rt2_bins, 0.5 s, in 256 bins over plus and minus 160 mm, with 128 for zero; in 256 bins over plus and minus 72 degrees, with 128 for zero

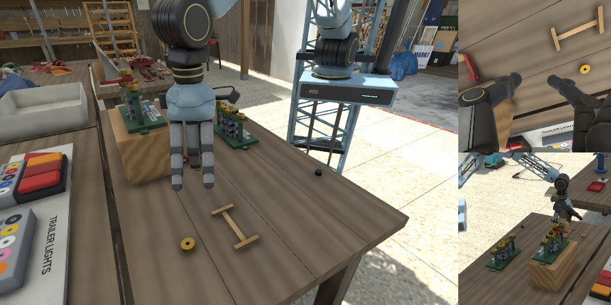R 764 -282 143, -1 0 -100, 91 40 -1, 43, tips 0 -34 175, 30 124 157, 0 32 178, -30 123 158. Base. Camera 1179 -36 436, -79 -31 -52, -36 93 -2

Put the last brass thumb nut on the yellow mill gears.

0 211 152 96 128 127 153 182 128 128 128 128 128 128 128 128 128 128 128 128 128 128 128
